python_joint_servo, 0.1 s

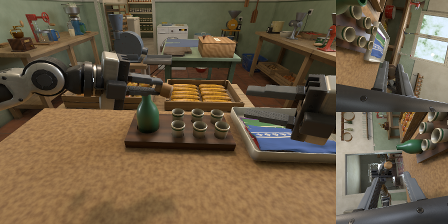R joints 80 65 -76 119 143 -23 23, 438 -65 1007, 29 95 -13, 16 -18 -97, 46. L joints 75 75 -65 125 100 -26 79, 463 144 1007, 59 -77 -26, 10 -25 96, 15. Torso joints 273. Base. Head 15 33. Camera 126 23 1166, 81 22 -54, 26 -97 0
right.servo_j([1.392, 1.128, -1.330, 2.081, 2.498, -0.408, 0.406])
right.gripper.move(0.046)
left.servo_j([1.305, 1.316, -1.140, 2.189, 1.739, -0.448, 1.375])
left.gripper.move(0.015)
torso.move(0.273)
base.move(0.000, 0.000, 0.000)
head.move(0.263, 0.575)

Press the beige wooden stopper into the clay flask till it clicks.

right.servo_j([1.405, 1.104, -1.362, 2.107, 2.496, -0.292, 0.480])
left.servo_j([1.349, 1.229, -1.239, 2.190, 1.596, -0.311, 1.515])
left.gripper.move(0.010)
torso.move(0.271)
